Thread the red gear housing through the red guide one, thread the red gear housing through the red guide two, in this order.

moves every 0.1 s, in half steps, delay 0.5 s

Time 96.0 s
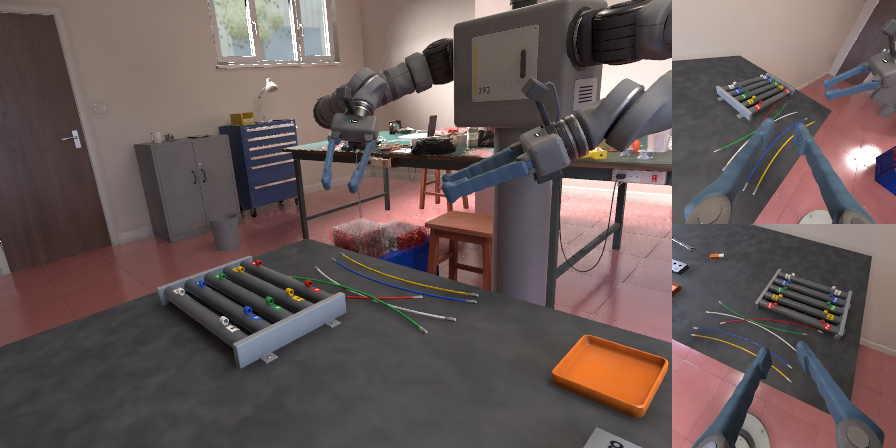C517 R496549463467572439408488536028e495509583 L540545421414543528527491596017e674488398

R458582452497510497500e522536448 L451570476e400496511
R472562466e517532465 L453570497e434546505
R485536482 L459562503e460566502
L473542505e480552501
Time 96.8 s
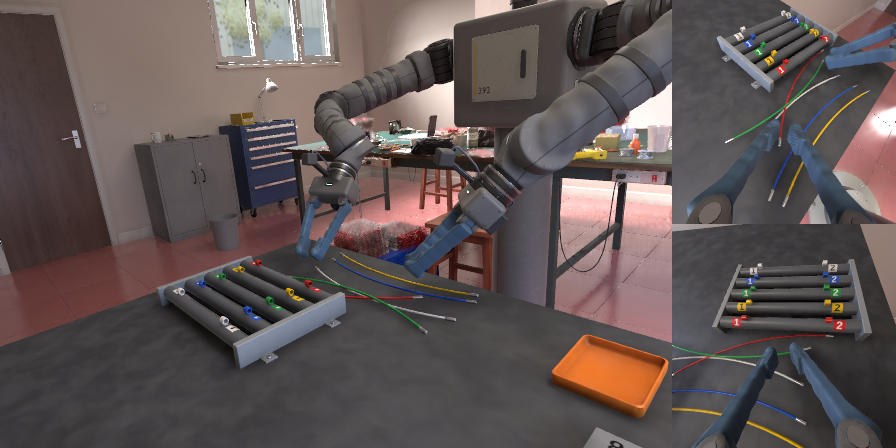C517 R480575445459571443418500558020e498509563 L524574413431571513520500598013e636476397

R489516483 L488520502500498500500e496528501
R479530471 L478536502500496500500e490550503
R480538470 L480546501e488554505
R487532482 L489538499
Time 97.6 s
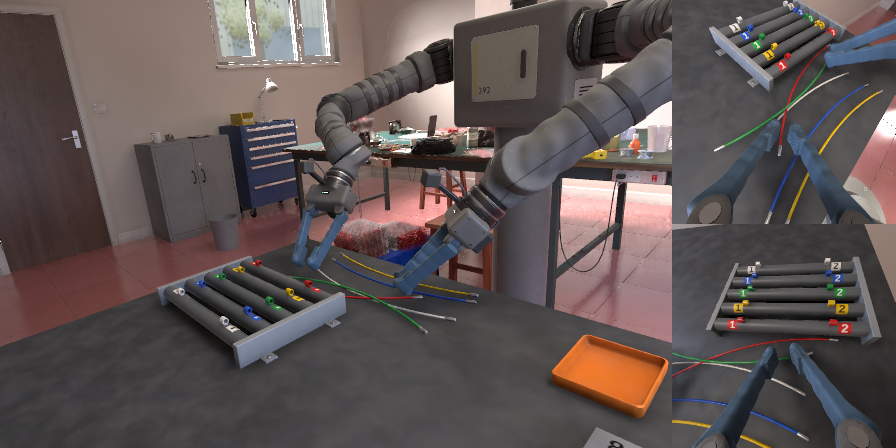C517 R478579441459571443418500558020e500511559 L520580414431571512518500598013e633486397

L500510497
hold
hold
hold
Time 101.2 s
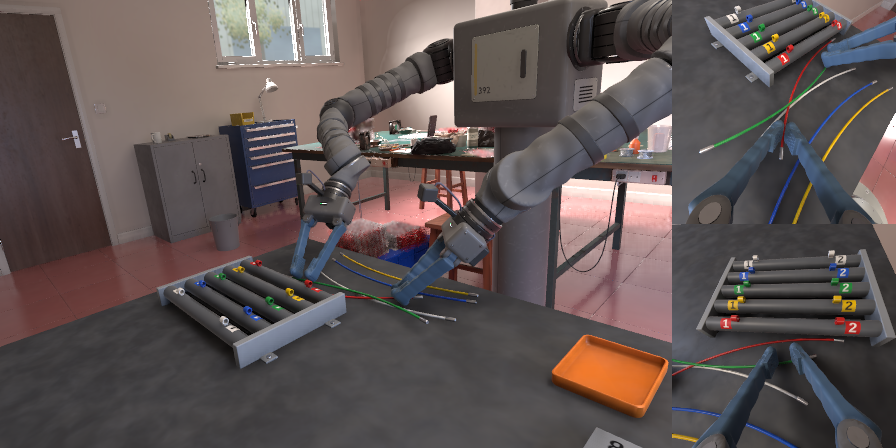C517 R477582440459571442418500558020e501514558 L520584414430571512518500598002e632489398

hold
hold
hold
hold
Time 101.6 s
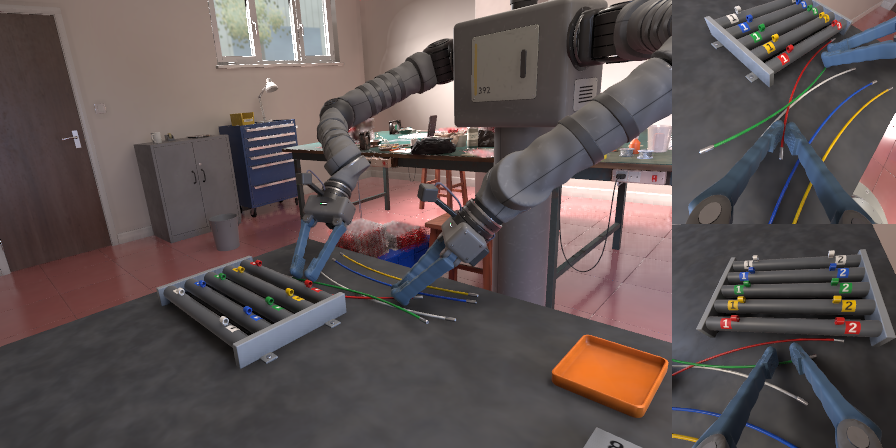C517 R477582440459571442418500558020e501514558 L520584414430571512518500598002e632489398

hold
hold
R500504500 L515500496500494500500
L532492492500490500500
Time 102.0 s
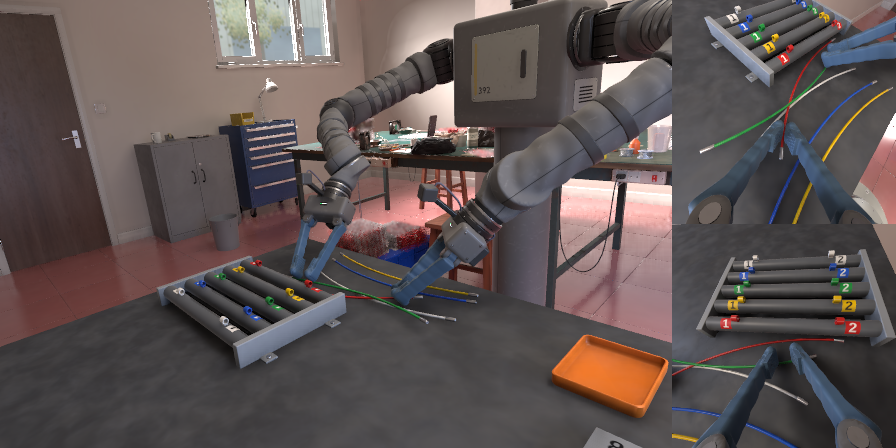C517 R477582440459571442418500558020e501514558 L520584414430571512518500598002e632489398

L558488485500482500500
L574484480501478502500
L589488473501474502500
L599492469500474500500
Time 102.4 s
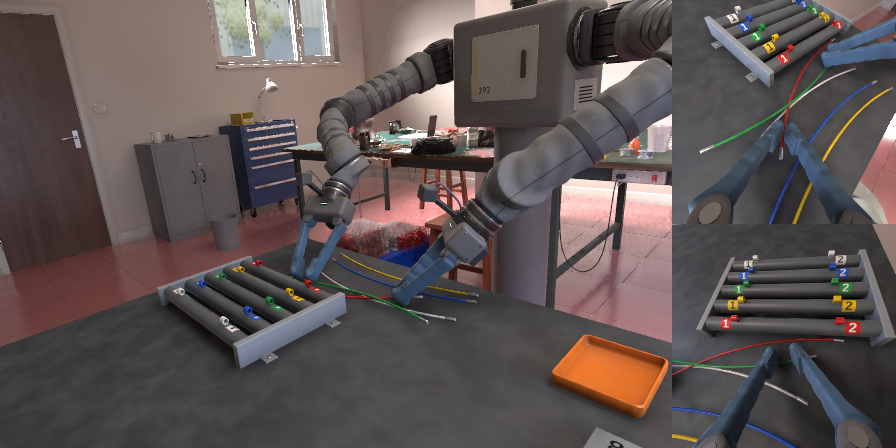C517 R477582440459571442418500558020e501514558 L520584414430571512517500598002e633489398

L607496466498478501500
L608498465498484501500
L607500463e603482511
L606500461e594470513
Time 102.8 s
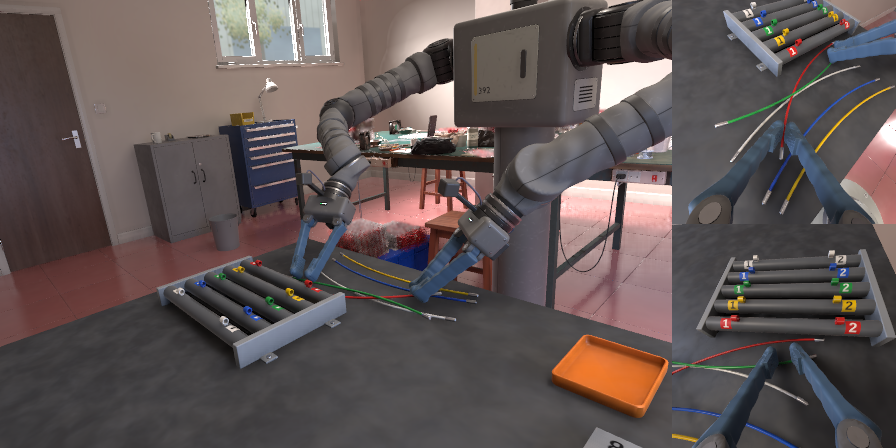C517 R477582440459571442418500558020e501514558 L531582411430571504506500600002e649495396

L605500460502502499500
L605502460502506499500
L597502461502508499500
L589502463500510500500
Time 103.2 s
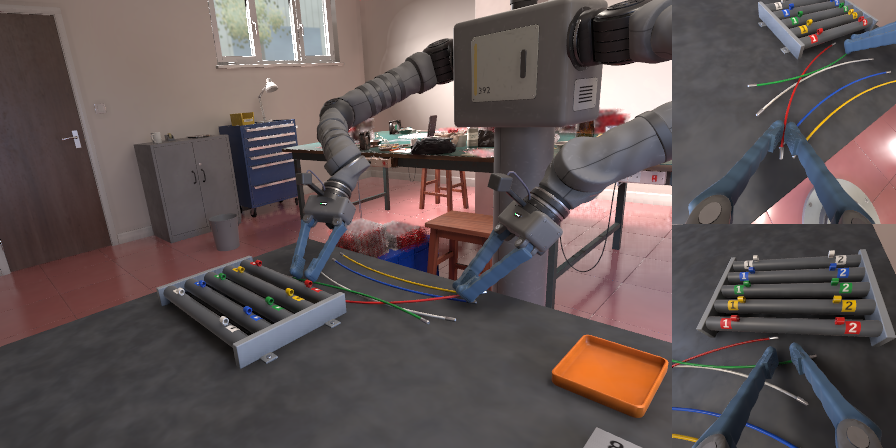C517 R477582440459571442418500558020e501514558 L549581405429571496495501600002e668496398

L580504465500510500500
L574506467500510500500
L562508472500510500500
L552510478501508502512
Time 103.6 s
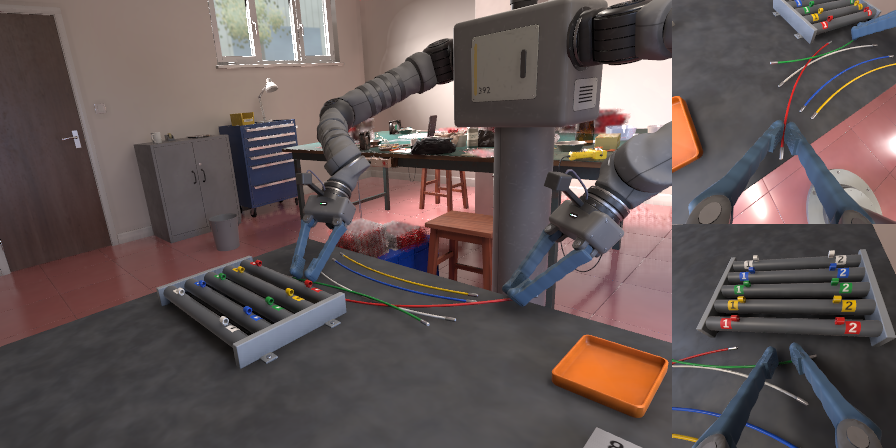C517 R477582440459571442418500558020e501514558 L566581398430571498497500600002e683490400

R502488509500498500500 L535510486
R509462524501496502515 L521506491
R516436544503492503500 L500490500500504500500
R523422562504488505533 L481468505499508498500
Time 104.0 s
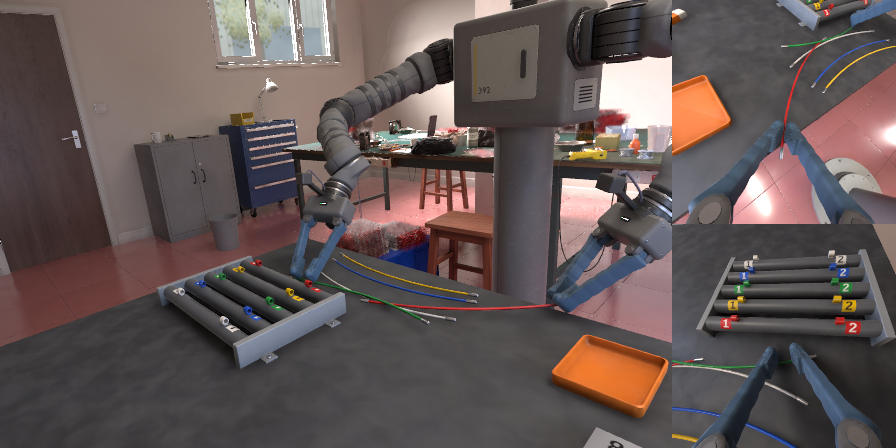C517 R477582440459571442418500558020e501514558 L580582392430571502503500600002e692487404

R528424584505482506500 L456458516499514498500
R530426602508476509527e468434605 L430460525500520500500
R532428614509472511500e473430618 L404474535500526500500e428508469
R534428620509470511521e481430625 L385484541500532500500e401514462
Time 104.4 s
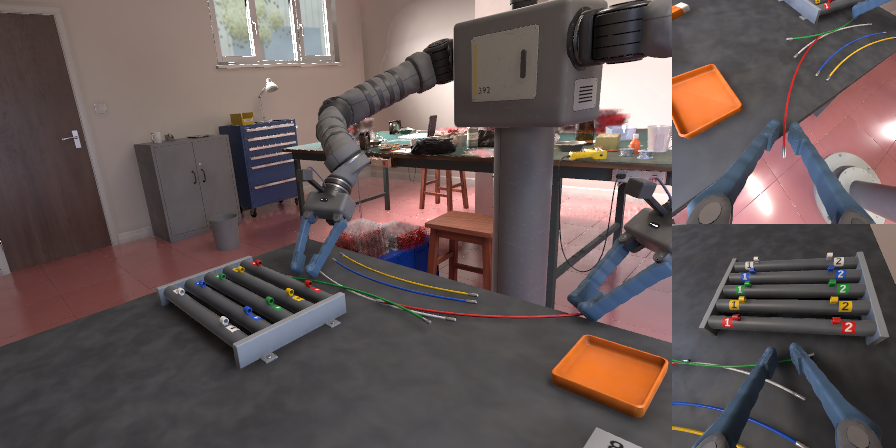C517 R479576445460571442417498555031e499511562 L583583391429570504505500600014e695487405

R536430621509470511500e491434627 L374492545500534500500e381518464
R536430621509470511521 L368494547500536500500
R536430621510470512500 L365496547500536500500
R534430622512470511520 L366498549500538500500
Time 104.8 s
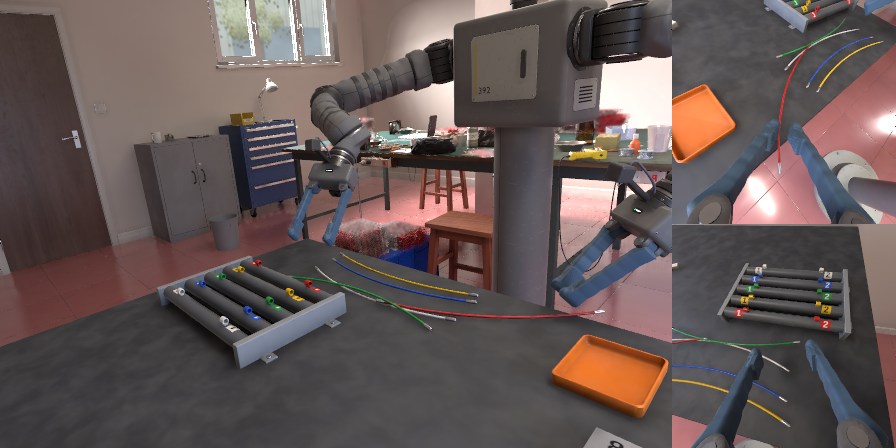C517 R484564461463571439411491544076e493501579 L571576395430571512517500599014e689487403

R535430624512470511500 L366498549500538500500
R534430622510468509500 L366496549500538500500
R529444598508474509500 L394496539500530500500
R520466559 L435496525
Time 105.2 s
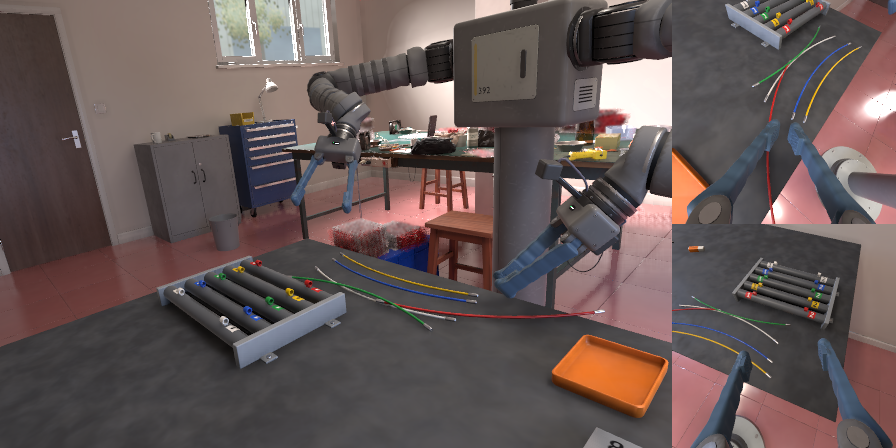C517 R489553479468571437406484530107e493491600 L552576402434571525535500594014e668490397

R511486522
hold
L499500498
hold
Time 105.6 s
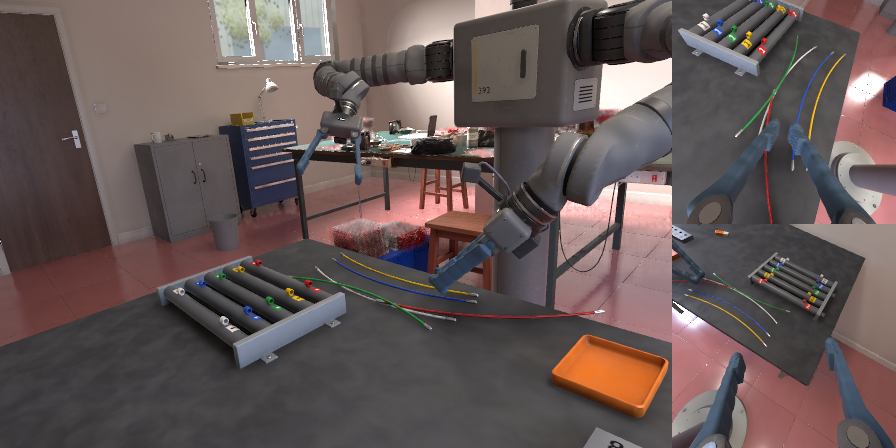C517 R494541500474573436404476512124e499483622 L529575410442571540556500583014e645495396

hold
L522508479500494500500
L544516459500490500500
L559526446
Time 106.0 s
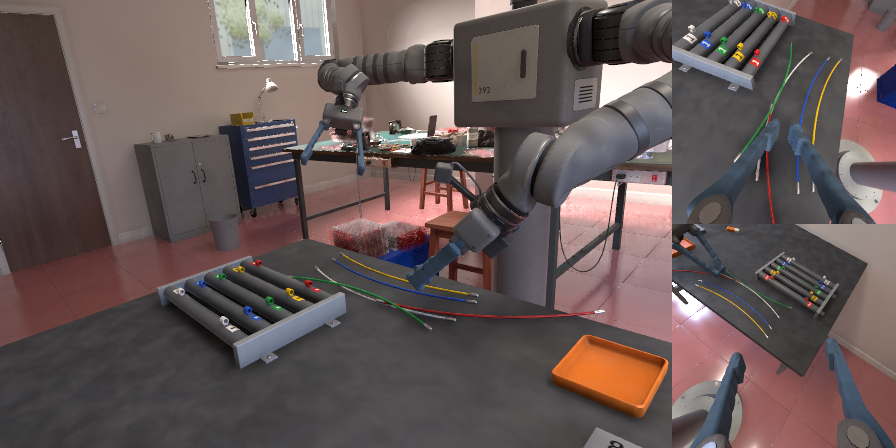C517 R495540502475573436404475510124e500482625 L528575410442571540557500582014e641496397

L559530449
L542534465
L523532481
L495524504e488508502
L471514524e473502502
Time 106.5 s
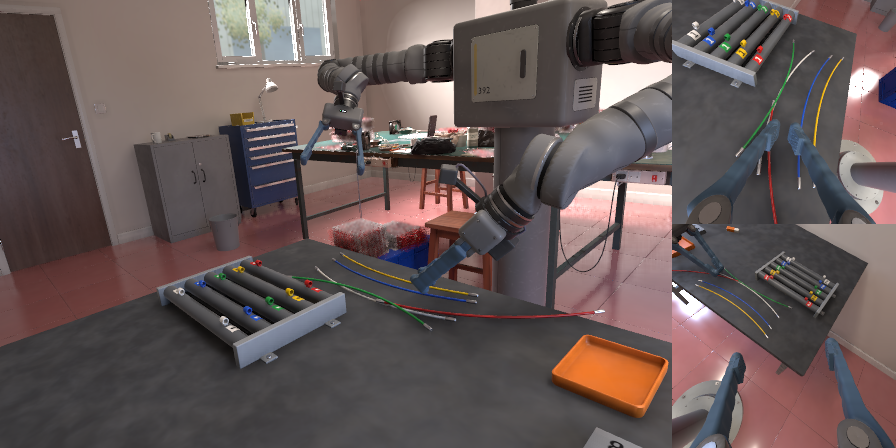C517 R495540502475573436404475510124e500482625 L533577405440571538553500585014e646496397

L452506542e459500503
L440502550e451500504
L437500555e445500506
L440500553e448498507
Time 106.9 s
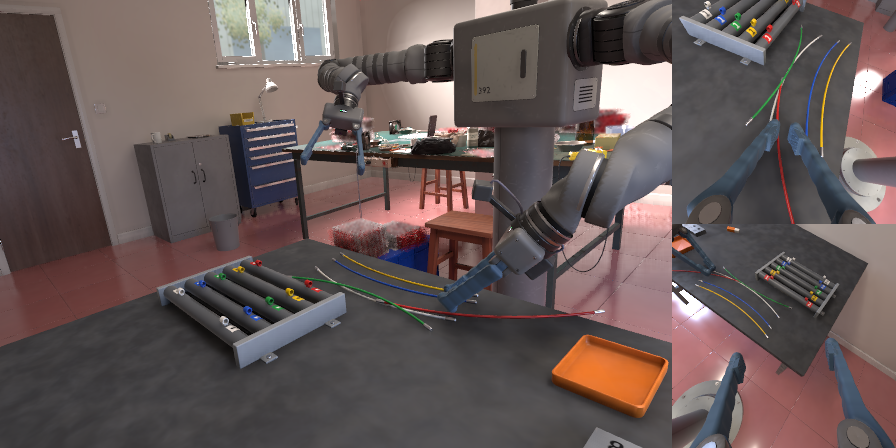C517 R495540502475573436404475510124e500482625 L538582401440571537553500585014e649499397

L463494531
L487488506
L507480486
L517480480
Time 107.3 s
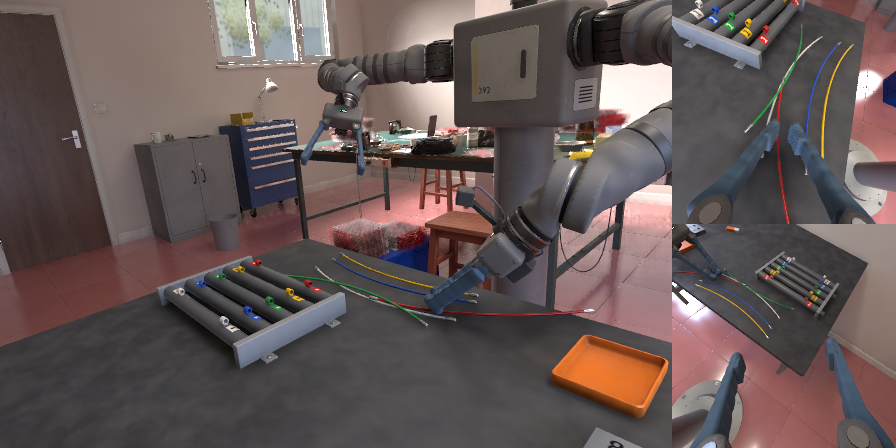C517 R495540502475573436404475510124e500482625 L529583409440571538553500585014e642499398

L514484486
hold
hold
hold
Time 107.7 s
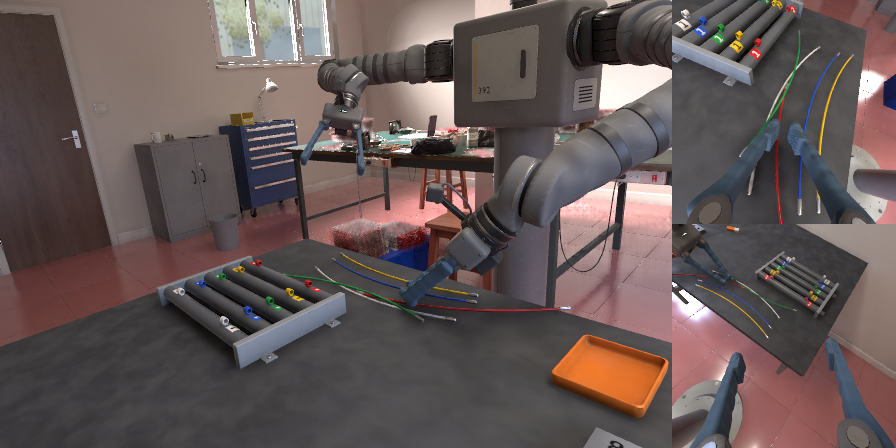C517 R495540502475573436404475510124e500482625 L525582412440571537553500585014e638498398

L485502507500498500496
L470506514500496500494
L457510523
L457512523500496500500
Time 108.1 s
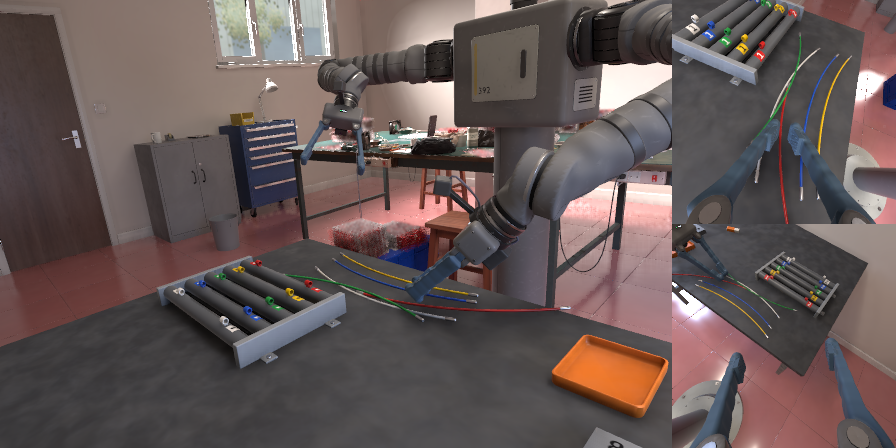C517 R495540502475573436404475510124e500482625 L527580410440571537553500585014e640497397

L469516516
L484520508
L496520501
L498518501498498501493
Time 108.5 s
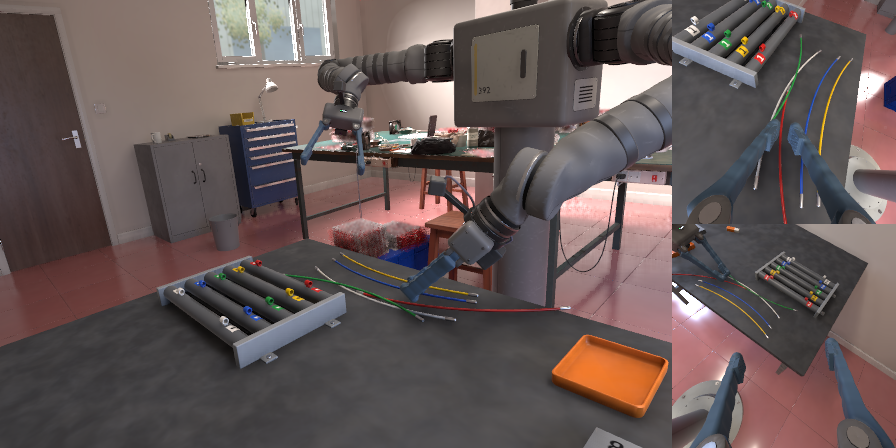C517 R495540502475573436404475510124e500482625 L523580412440571537552500586009e637498398

L498512501
hold
L500510500
hold
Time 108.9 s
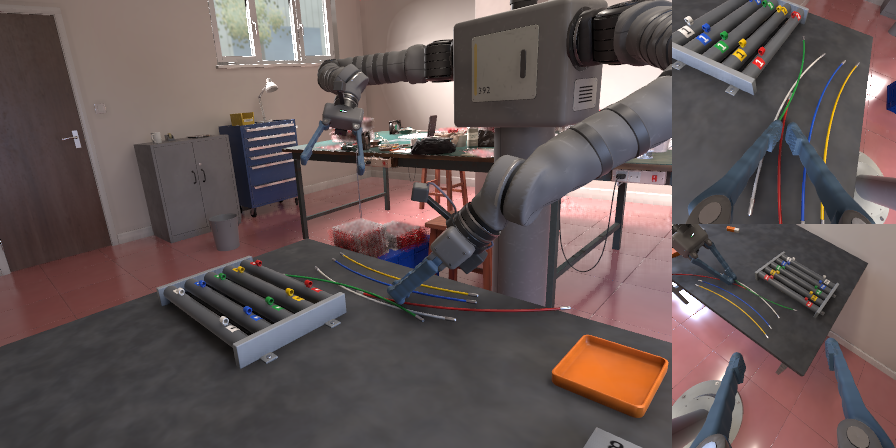C517 R495540502475573436404475510124e500482625 L519583414440571536551500586007e633500399

hold
L504504499
L513500497
L520494493
L531486490
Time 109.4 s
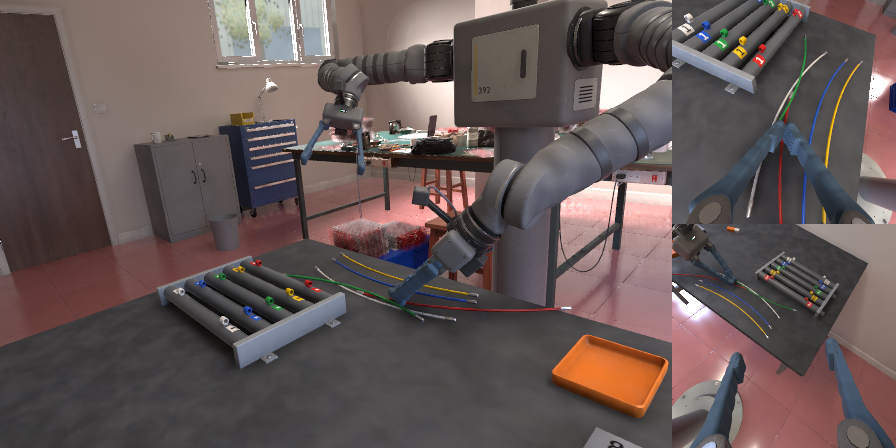C517 R495540502475573436404475510124e500482625 L519584414439571535550501586000e633500399

L529472489
L524460491499502498500
L509446492497502497500
L493434498495502494500
L475426505490502498500
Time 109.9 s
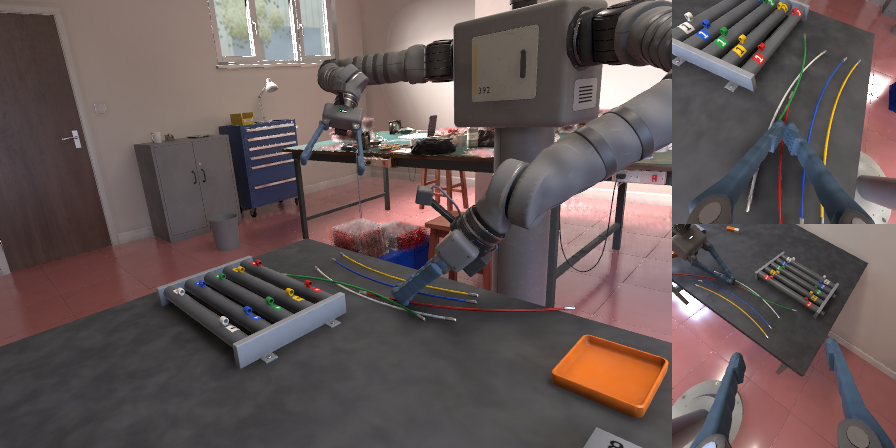C517 R495540502475573436404475510124e500482625 L523583413439571535550501587000e636499398

L461428512486504502500e472438500
L453444516482504507500
L449458514482506513500
L450484502486510517500
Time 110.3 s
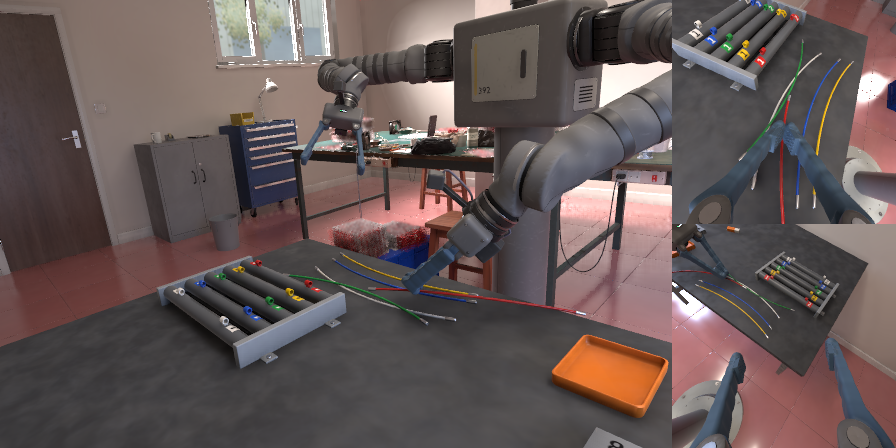C517 R495540502475573436404475510124e500482625 L524575411440572534551501586000e639494397

L453504487489512522500
L453526466495512519500
L453536450498510517500
L452538446500508510500
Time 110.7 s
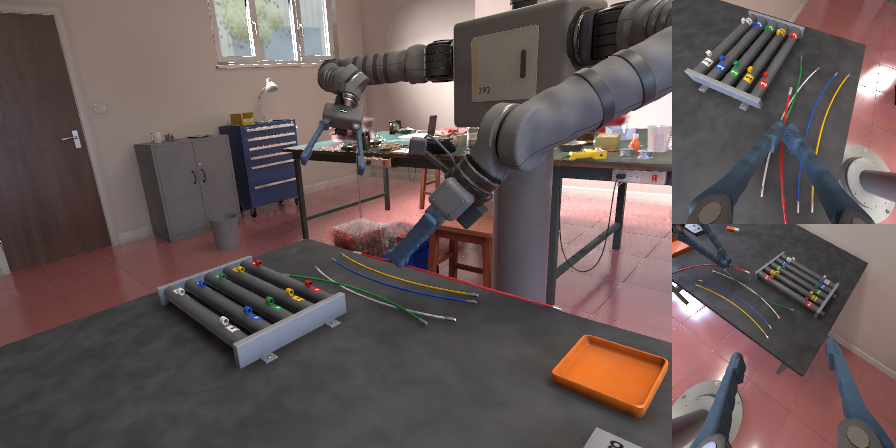C517 R495540502475573436404475510124e500482625 L516564414438573529553512584000e634485397

L453538450
L455532465501502504500
L462526477500500503500
L475518489
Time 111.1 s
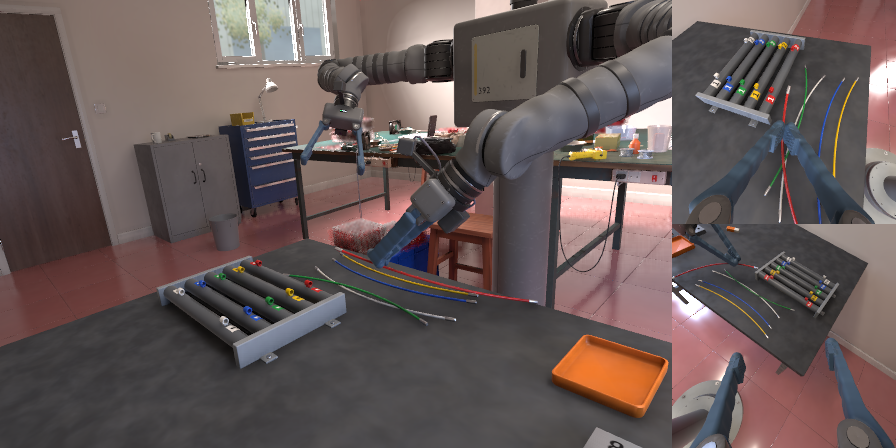C517 R495540502475573436404475510124e500482625 L509567409433568530556520580000e630493399

hold
L496502498
hold
hold
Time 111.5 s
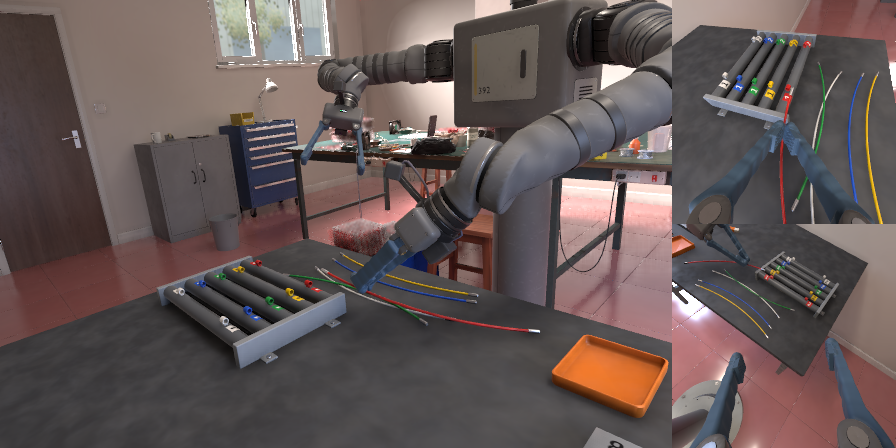C517 R495540502475573436404475510124e500482625 L501573402432566533558520579000e622502403

hold
hold
L496504501495500494500
L494508499491500492500
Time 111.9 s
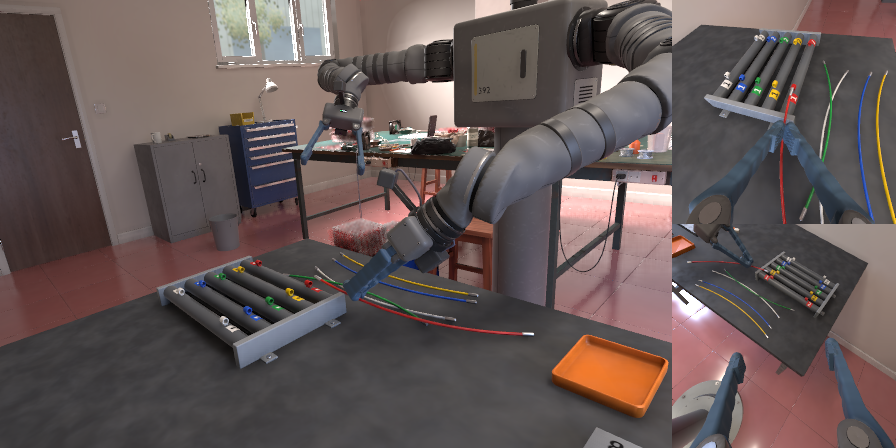C517 R495540502475573436404475510124e500482625 L500574402432566532558521579000e620503404

L493508501491500492500
hold
hold
L500500500499500498500
L500500500
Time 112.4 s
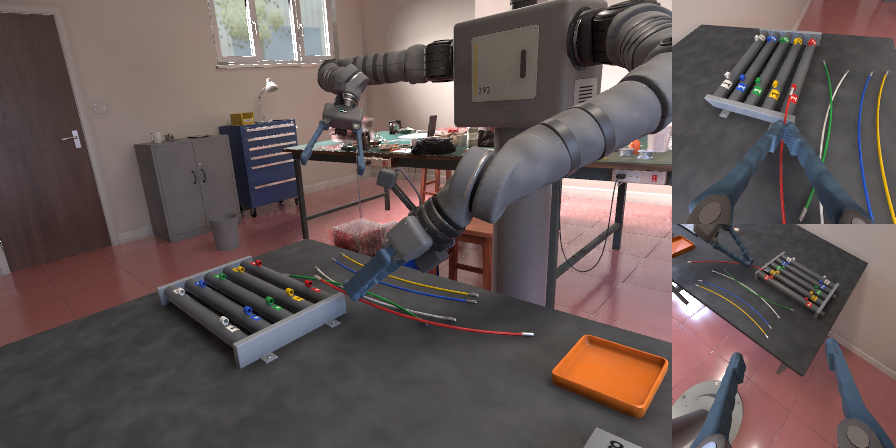C517 R495540502475573436404475510124e500482625 L500574402433567532558521579000e619502404

hold
hold
L498500501499500498500
L497500503497500497500
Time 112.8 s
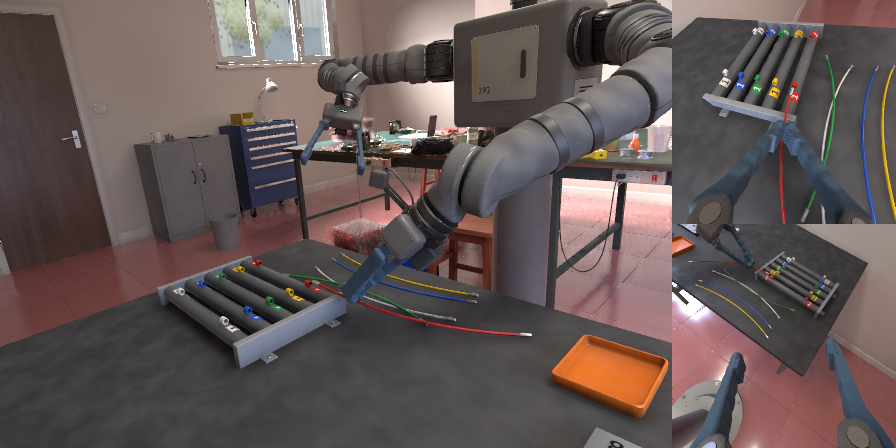C517 R495540502475573436404475510124e500482625 L499575402435570529558522578000e618501404

L495500507
L494502508
L491502510
L492500509
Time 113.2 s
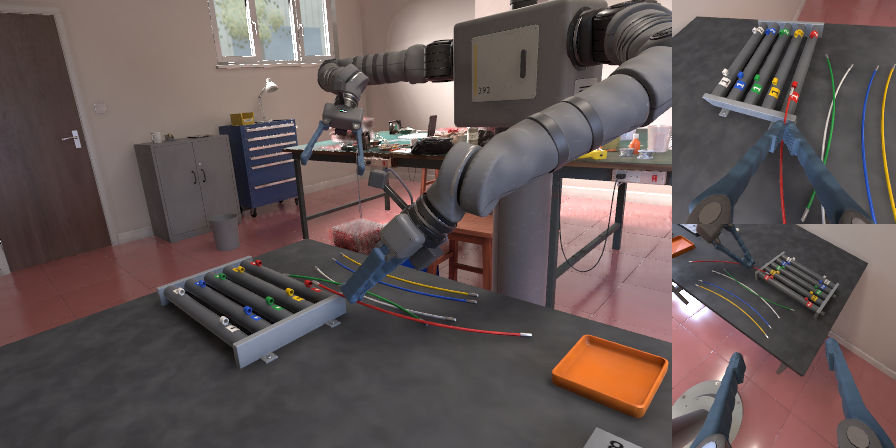C517 R495540502475573436404475510124e500482625 L499575402435570529559522578000e617501404

L495500507
hold
hold
hold
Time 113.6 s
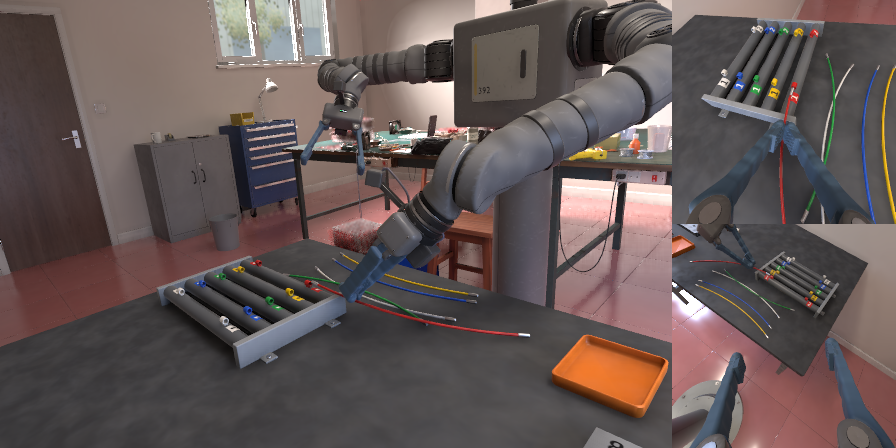C517 R495540502475573436404475510124e500482625 L499575403436571528559522578000e616500405

hold
L502498499
L505498493500500500500
L506500492496500498500
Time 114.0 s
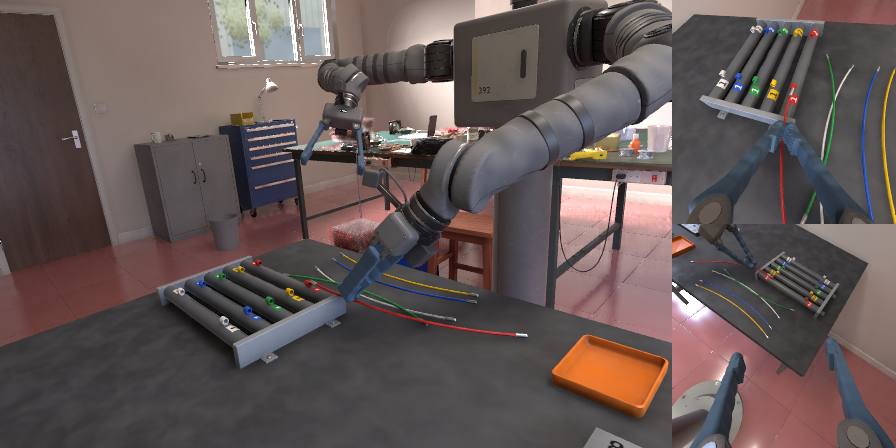C517 R495540502475573436404475510124e500482625 L498575404436571528559522578000e616500405

L505502493495500497500
L500500500
L495500504
L494500508499500498500
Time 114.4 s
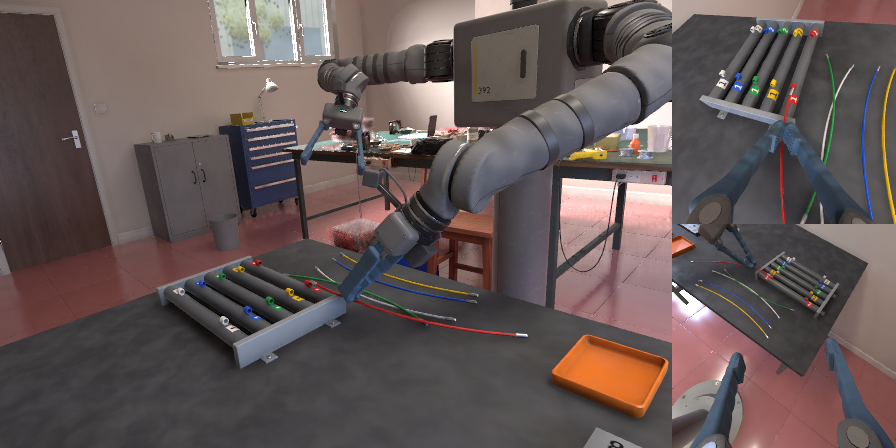C517 R495540502475573436404475510124e500482625 L498575403436571528559522578000e616500405

L492500509
L494500508
hold
L497500503
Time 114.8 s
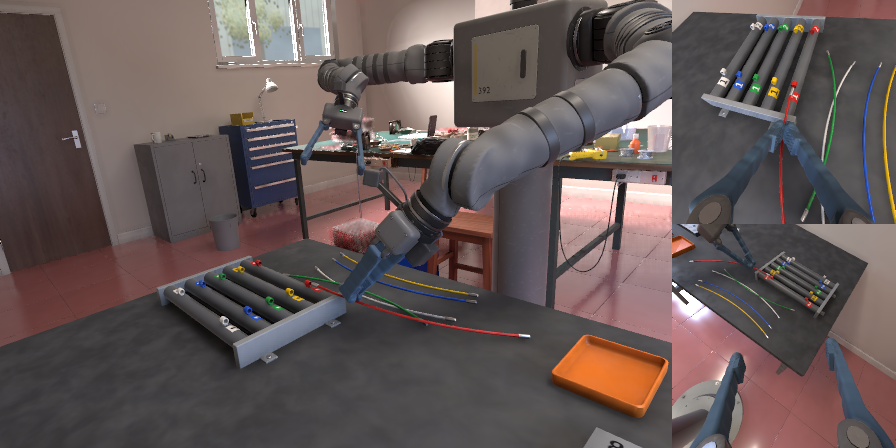C517 R495540502475573436404475510124e500482625 L498575403437573527559523577000e616499405

hold
hold
hold
hold
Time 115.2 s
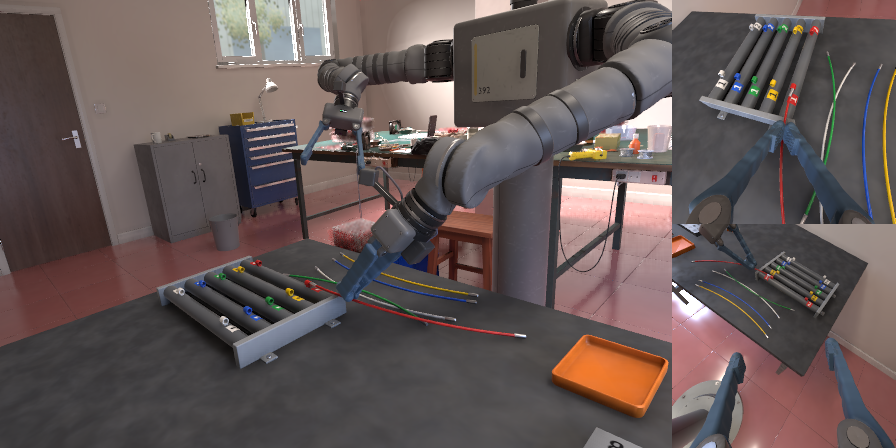C517 R495540502475573436404475510124e500482625 L498575404437573526559523577000e615498405

hold
hold
hold
hold
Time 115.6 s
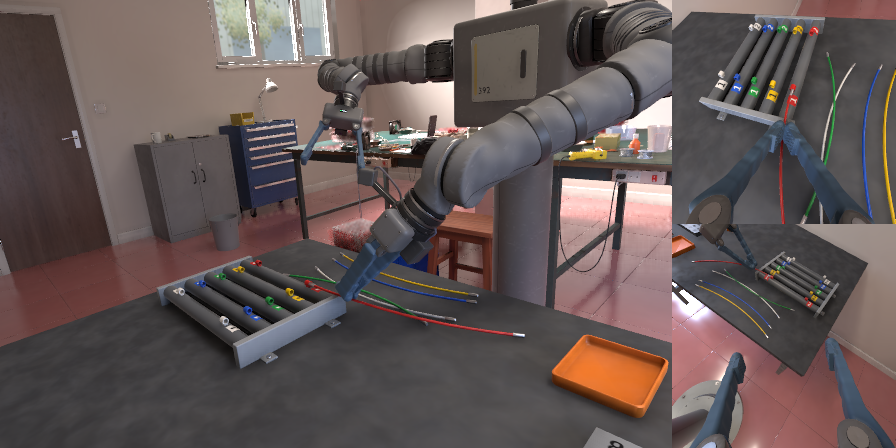C517 R495540502475573436404475510124e500482625 L497575404437573526559523577000e614498405

hold
hold
hold
hold
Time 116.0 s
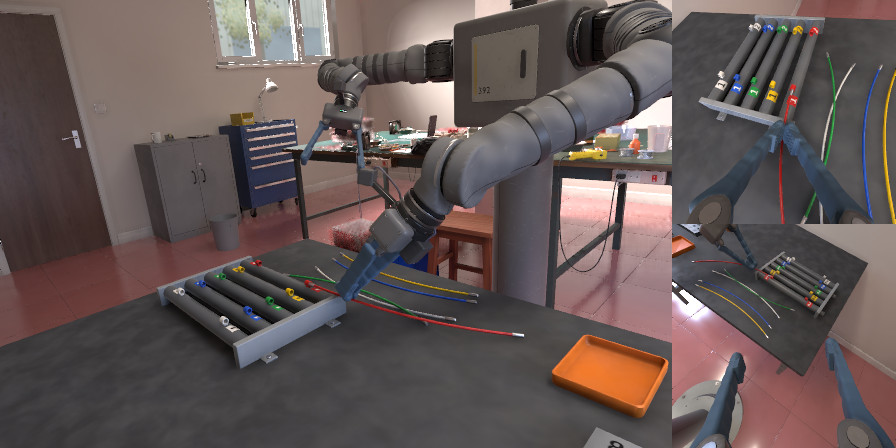C517 R495540502475573436404475510124e500482625 L497575404437573526559523577000e614498405

hold
hold
hold
hold
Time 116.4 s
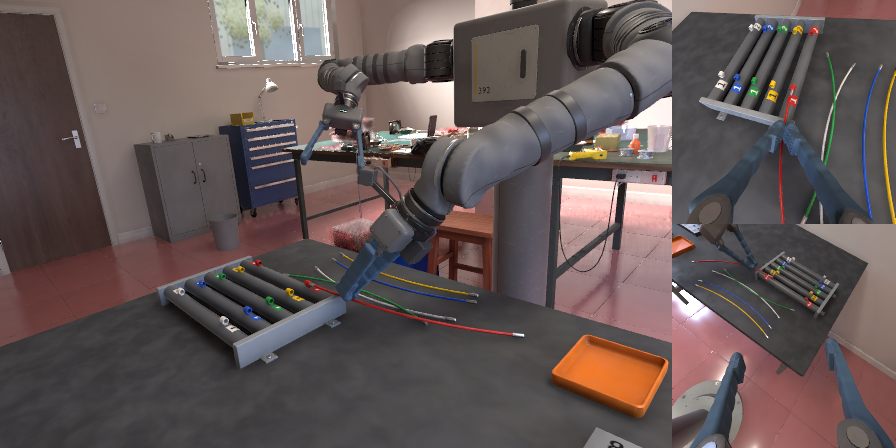C517 R495540502475573436404475510124e500482625 L497575404437573526559523577000e614498405

hold
hold
hold
hold
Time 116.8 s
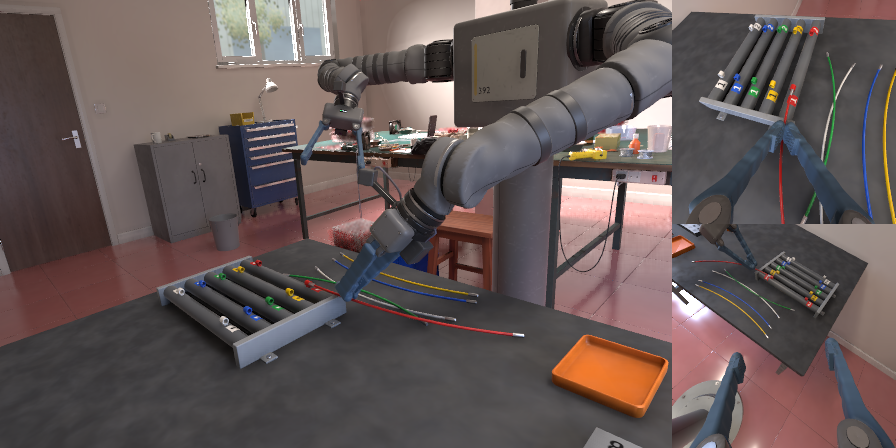C517 R495540502475573436404475510124e500482625 L497575404437573526559523577000e614498405

hold
hold
hold
hold
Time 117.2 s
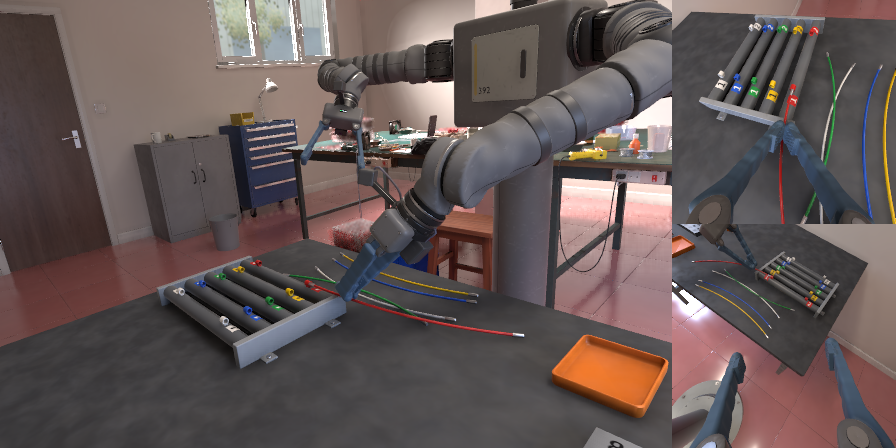C517 R495540502475573436404475510124e500482625 L497575404437573526559523577000e614498405

hold
hold
hold
hold
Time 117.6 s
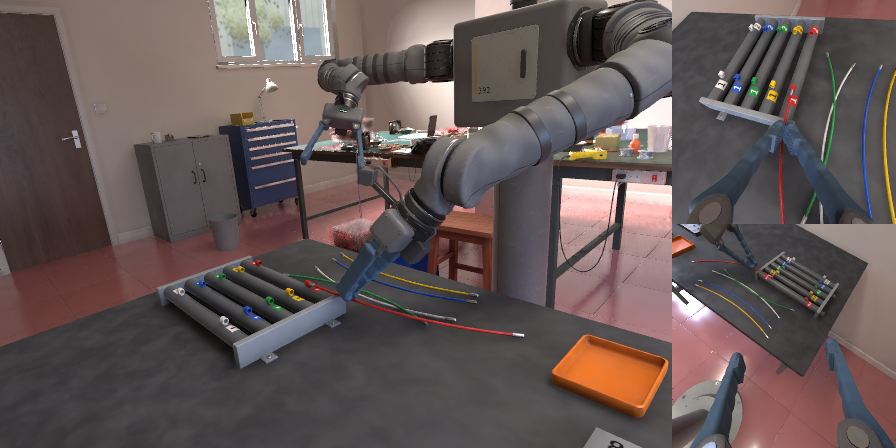C517 R495540502475573436404475510124e500482625 L497575404437573526559523577000e614498405

hold
hold
hold
hold
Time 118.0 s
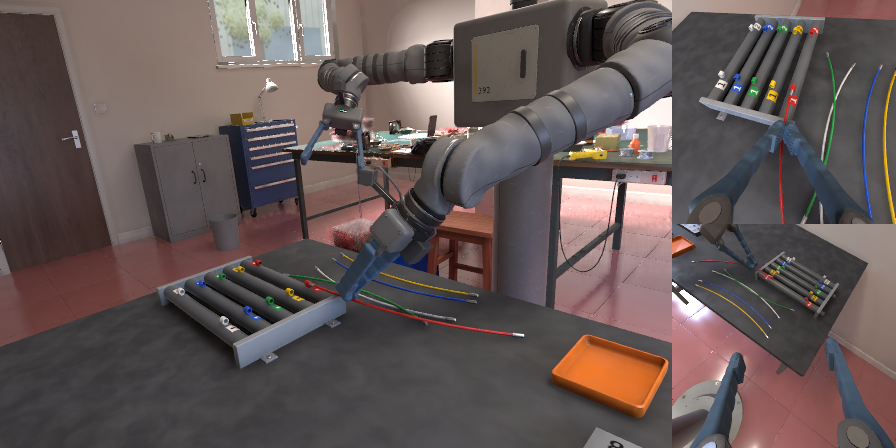C517 R495540502475573436404475510124e500482625 L497575404437573526559523577000e614498405

hold
hold
hold
hold
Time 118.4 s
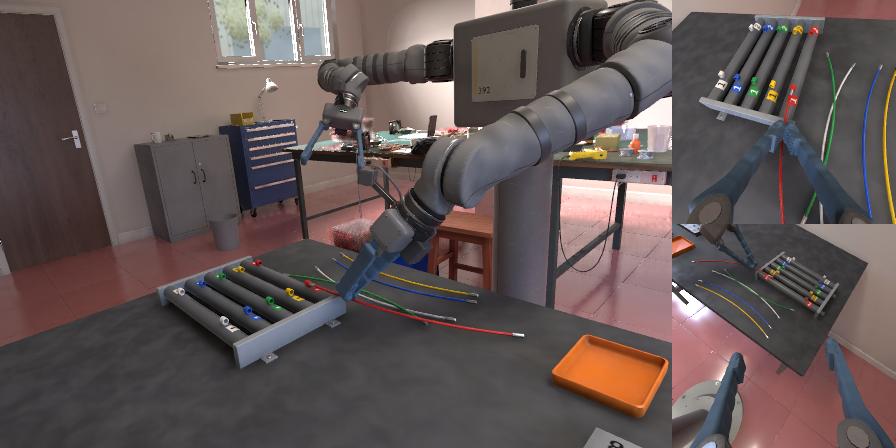C517 R495540502475573436404475510124e500482625 L497575404437573526559523577000e614498405

hold
hold
hold
hold
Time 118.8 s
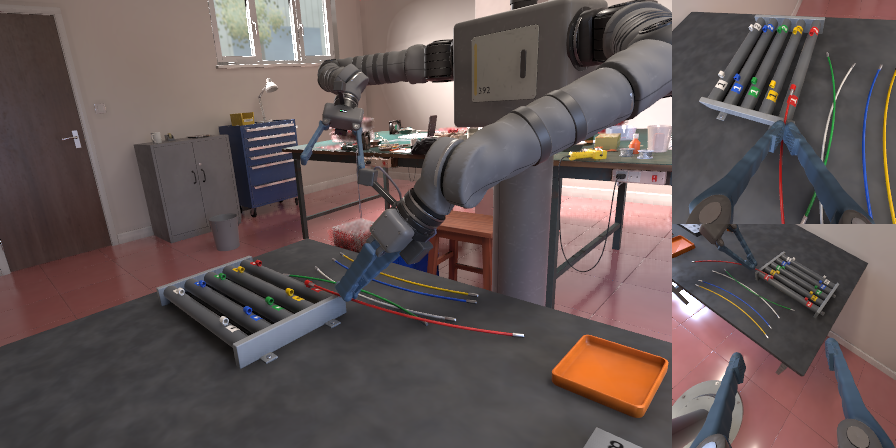C517 R495540502475573436404475510124e500482625 L497575404437573526559523577000e614498405

hold
hold
hold
hold
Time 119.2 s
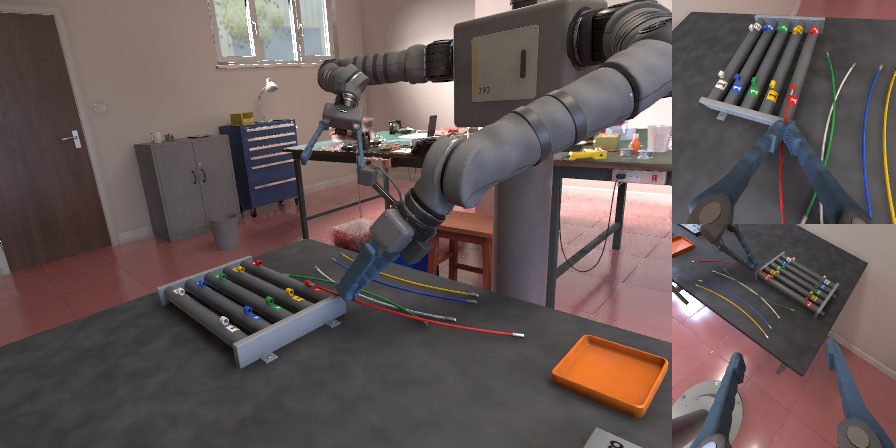C517 R495540502475573436404475510124e500482625 L497575404437573526559523577000e614498405

hold
hold
hold
hold
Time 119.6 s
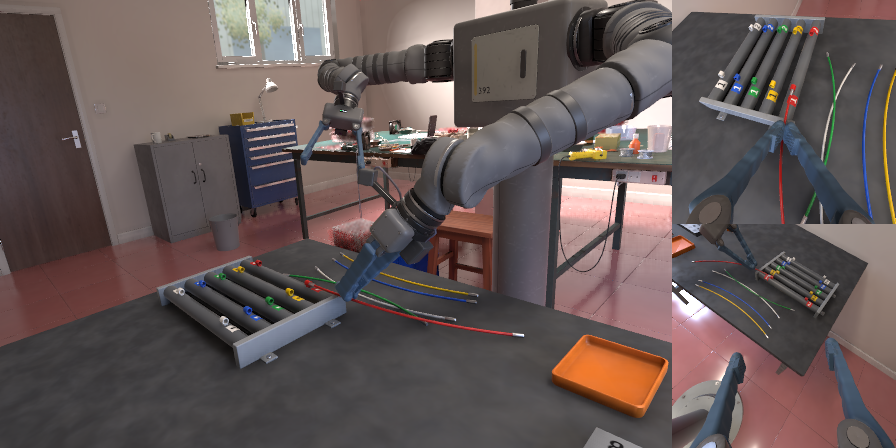C517 R495540502475573436404475510124e500482625 L497575404437573526559523577000e614498405

hold
hold
hold
hold
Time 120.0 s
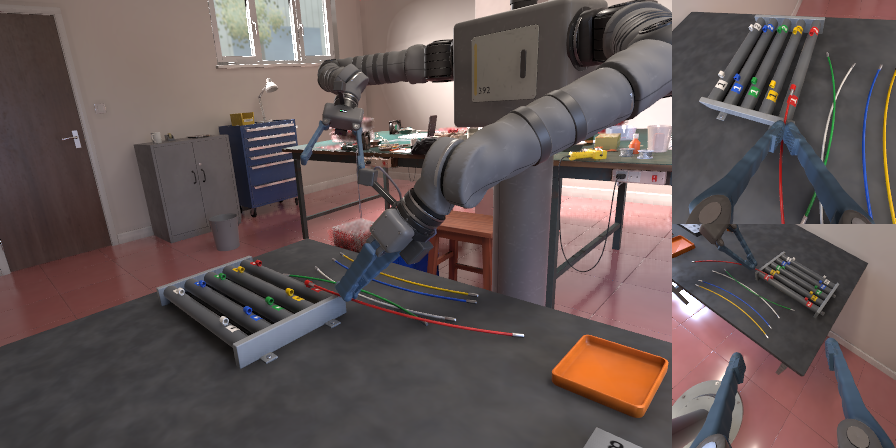C517 R495540502475573436404475510124e500482625 L497575404437573526559523577000e614498405

hold
hold
hold
hold
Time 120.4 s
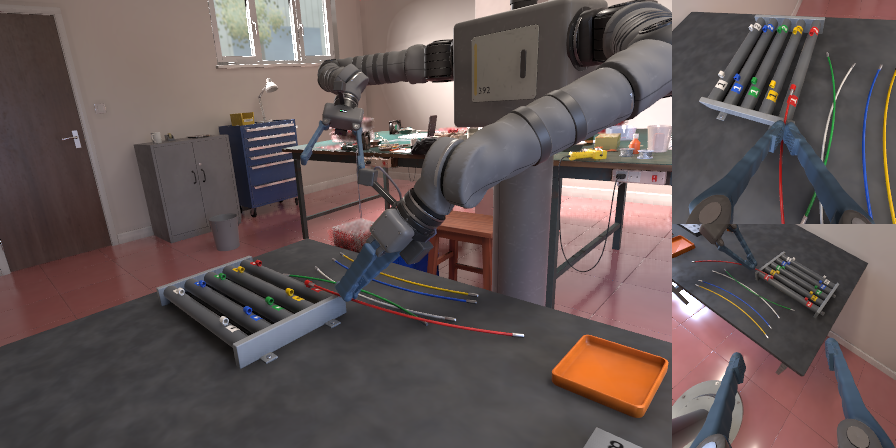C517 R495540502475573436404475510124e500482625 L497575404437573526559523577000e614498405

hold
hold
hold
hold
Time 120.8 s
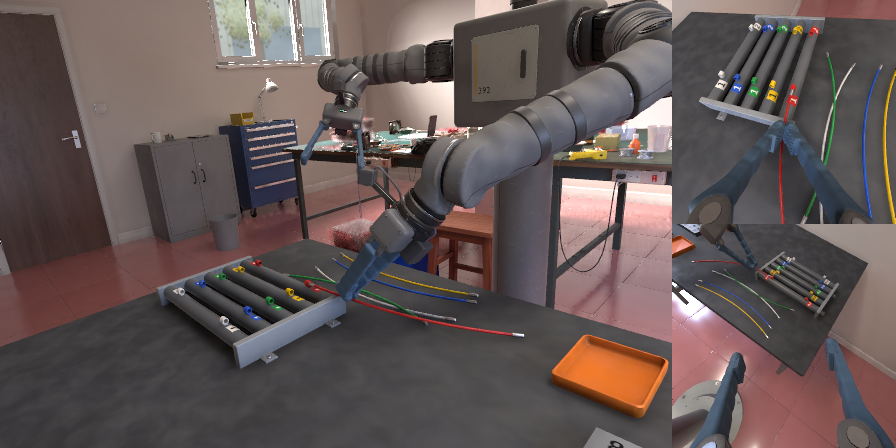C517 R495540502475573436404475510124e500482625 L497575404437573526559523577000e614498405

hold
hold
hold
hold
